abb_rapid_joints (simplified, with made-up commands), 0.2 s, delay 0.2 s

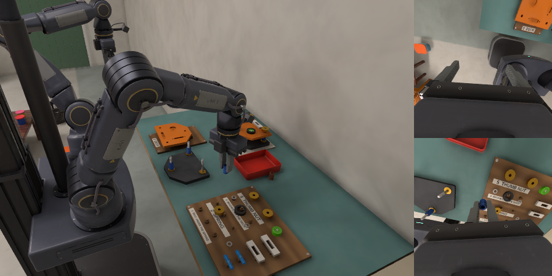R joints 2 21 11 99 -27 66 -1, 452 -216 113, 1 0 -100, 36 -93 1, 17. L joints -3 -28 -12 104 -26 99 -7, 203 382 276, 0 0 -100, 10 -100 0, 110. Torso joints 429. Base. Camera 107 -821 663, 35 77 -54, 91 -40 2
T_ROB_R: MoveAbsJ [2.3,21.3,11.1,98.7,-26.6,65.5,-0.9], v10, fine, tool0;
T_ROB_R: g_MoveTo 16.8;
T_ROB_L: MoveAbsJ [-3.1,-28.0,-12.0,104.1,-26.1,99.4,-7.2], v10, fine, tool0;
T_ROB_L: g_MoveTo 110.0;
Set_torso [429.5];
Set_base [0.0,0.0,0.0];

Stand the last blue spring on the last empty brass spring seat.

T_ROB_R: MoveAbsJ [-9.6,23.4,14.4,100.5,-26.2,67.3,14.3], v300, fine, tool0;
T_ROB_R: g_MoveTo 13.0;
